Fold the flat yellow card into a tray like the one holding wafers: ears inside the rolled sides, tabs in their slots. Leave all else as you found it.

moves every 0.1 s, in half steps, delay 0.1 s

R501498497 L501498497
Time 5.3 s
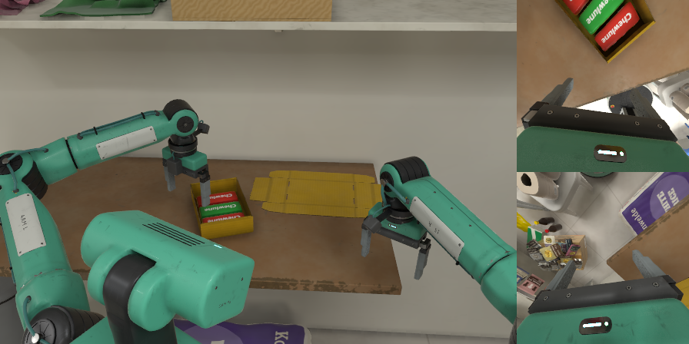C531 R568682454500600500421500561110e599639366 L452675513500600501579501439110e371636471

E490505
E466517
E437531
E419540
E423538
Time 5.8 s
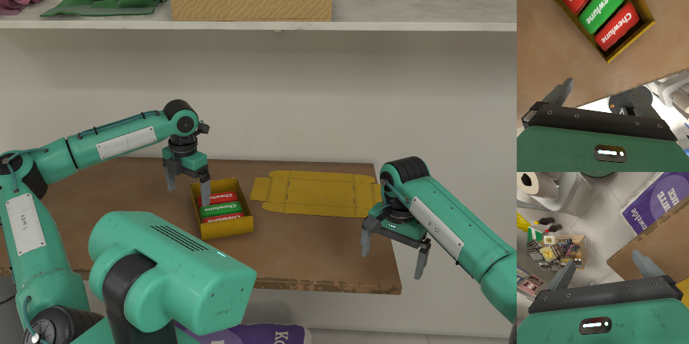C531 R568682454500600500421500561110e599639366 L452675513500600501579500439110e371636471

E446527
hold
hold
hold
hold
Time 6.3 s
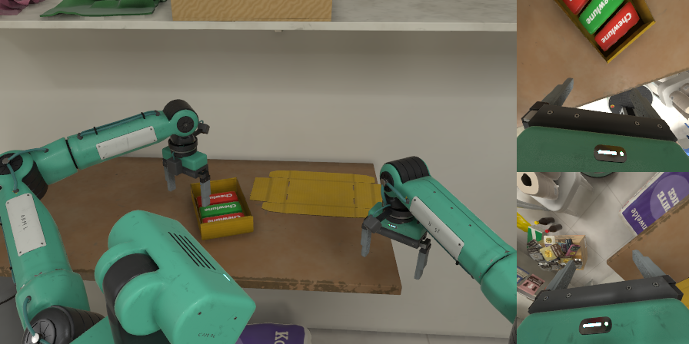C531 R568682454500600500421500561110e599639366 L452675513500600501579500439110e371636471

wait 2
B501501501
B505506505
B512515514
B521527524
B528537534
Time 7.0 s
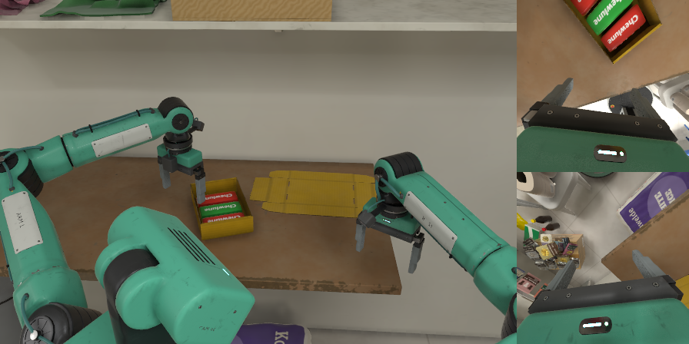C531 R562682464500600501419500558110e595639378 L445674519499600501582501442110e364636475

B533544540
B537549545
B538551545
B537550545
B533545542
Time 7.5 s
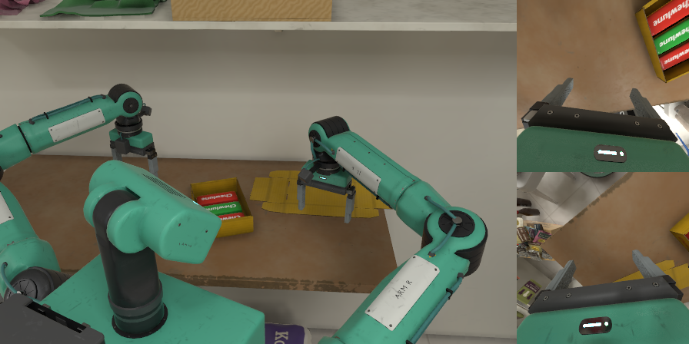C531 R530682510500600500411501545110e577639429 L406676546500600500590500456110e334636488

B529538536
B522529527
B514519517
hold
hold
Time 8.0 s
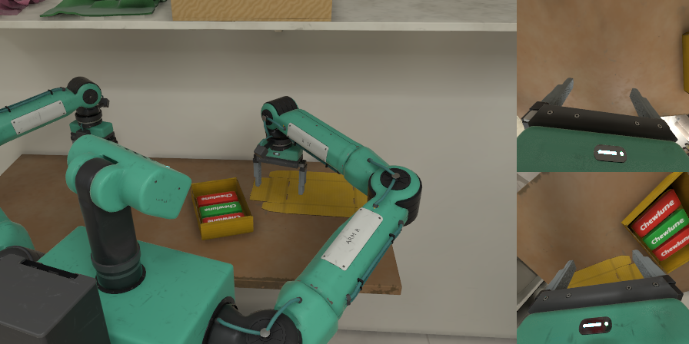C531 R510682531501600500407501537110e565639455 L383675556500600500593500464110e316636493

hold
hold
hold
hold
hold
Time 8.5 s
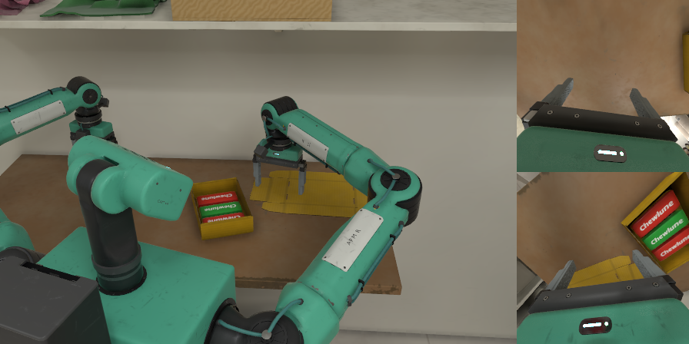C531 R510682531501600500407501537110e564639455 L383676556500600500593500464110e317636493

hold
hold
hold
R503498495500502500460 L506498498500502500460
R521498472500516500460 L534498500504508499460
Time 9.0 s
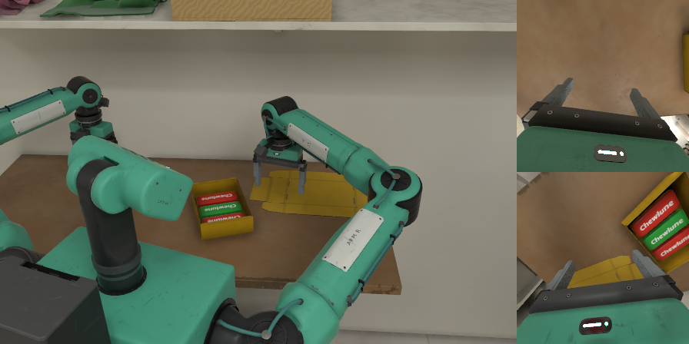C531 R511682530501600500407500538098e565639454 L384675556500600500593500463098e317636493

R541500446500534500460 L569498505510516497460
R563504419500550500460 L607496510515526496460
R577510402499560498460 L630498512517532496460e568468545
R580518395497566500460 L636500514519534495460e577468546
R578526394497568500473 L636502514518534493460e579476546
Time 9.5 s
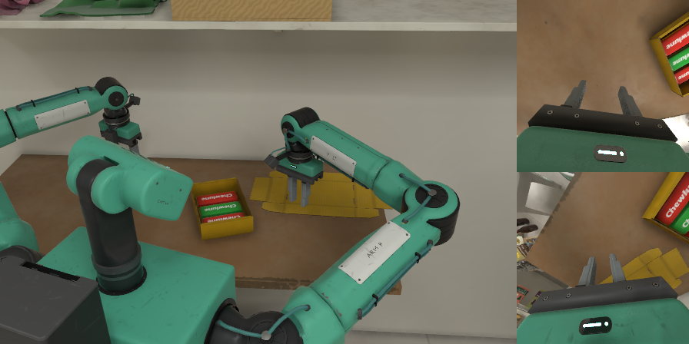C531 R529685507501600499438501579000e582640436 L414676560505599514580504441031e330630502

R578536397497568500500 L636506514518534493473e585482546
R578548397497566500500 L638506516518536493500e588486544
R581564394497568500500 L639508518521536493500e591492541
R577574398499564498500 L639510515521536493500e593500540
R560566419499552498500 L636514514519534492500e596504538
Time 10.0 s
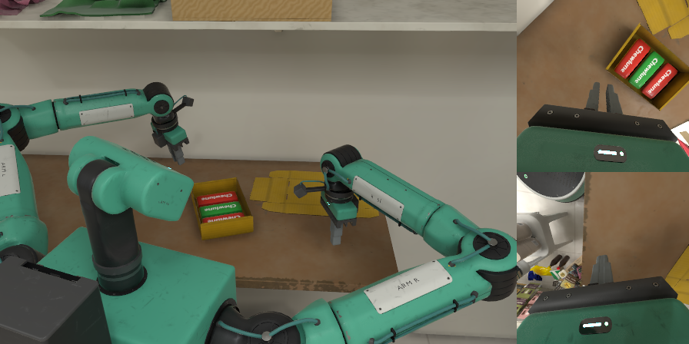C531 R548699483500600498488502599000e598648406 L447678564515596525560511421013e353626513

R539548444499536498500 L635516516518534493500e598508533
R520526471497520500500 L636520520519534492500e601514531
R507508489500506500500 L637522519519536492500e603520527
L635524519519536492500e602526522
L633528517521534493500e603534518
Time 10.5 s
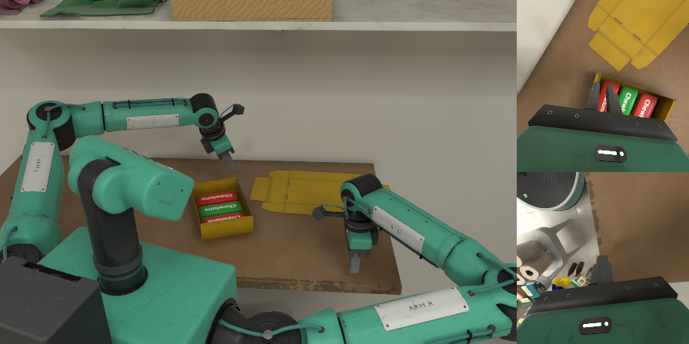C531 R554706476500600498505502600000e600652396 L483684568530590532534522408013e379630520

L633530517521534493500e608540515
L636534517521534493500e609546509
L637536519519536492500e612554504
L636540517519536492500e617562497
L635546518521534493500e619572487
